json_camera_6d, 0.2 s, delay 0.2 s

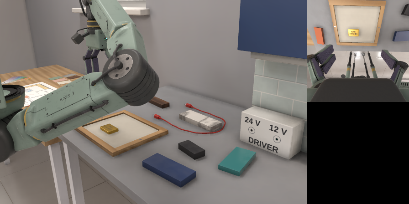R -157 -80 912, 4 94 34, 65 24 -72, 120. Base. Camera 442, -4 -94 -34
{"arm": {"position": [-0.157, -0.080, 0.912], "rotation": [0.762, -0.250, 0.597, 0.646, 0.239, -0.724], "gripper": 0.120}, "base": [0.000, 0.000, 0.000]}

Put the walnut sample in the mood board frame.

{"arm": {"position": [-0.157, -0.080, 0.912], "rotation": [0.762, -0.250, 0.597, 0.647, 0.240, -0.724], "gripper": 0.120}, "base": [0.014, 0.042, -0.004]}
